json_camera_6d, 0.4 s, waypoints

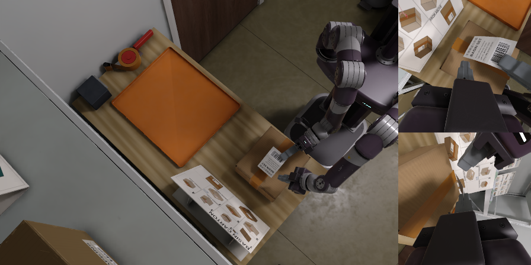R 347 98 1626, -76 59 28, -33 2 -94, 0. L 338 187 1617, -54 0 84, 38 -89 25, 0. Base. Camera 2649, -7 -30 -95
{"right": {"position": [0.347, 0.098, 1.626], "rotation": [0.559, 0.810, -0.178, -0.334, 0.023, -0.942], "gripper": 0.000}, "left": {"position": [0.338, 0.187, 1.617], "rotation": [-0.749, -0.456, -0.480, 0.384, -0.890, 0.246], "gripper": 0.000}, "base": [0.000, 0.000, 0.000]}

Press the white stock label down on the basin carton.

{"right": {"position": [0.345, 0.097, 1.627], "rotation": [0.555, 0.812, -0.182, -0.338, 0.020, -0.941], "gripper": 0.000}, "left": {"position": [0.336, 0.186, 1.618], "rotation": [-0.753, -0.450, -0.480, 0.375, -0.893, 0.249], "gripper": 0.000}, "base": [-0.015, 0.048, 0.004]}
